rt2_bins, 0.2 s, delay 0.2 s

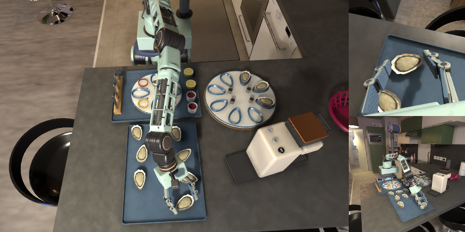R 845 92 39, 46 28 -84, 53 -85 0, 77. Base. Camera 1064 61 973, -54 1 -84, 3 100 -1

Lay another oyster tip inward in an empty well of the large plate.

0 111 140 144 127 128 107 119 128 128 128
